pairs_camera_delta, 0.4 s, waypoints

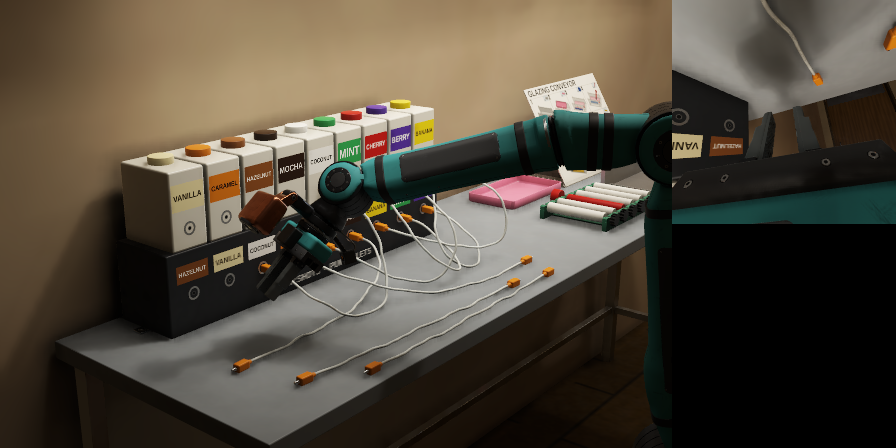R -118 115 1632, -61 79 -7, 49 31 -82, 25. Camera 700, -2 -95 -30

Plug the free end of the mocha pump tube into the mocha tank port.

position x=-24 y=+49 z=-68 rotation rx=-1.1 ry=-21.1 rz=-10.9
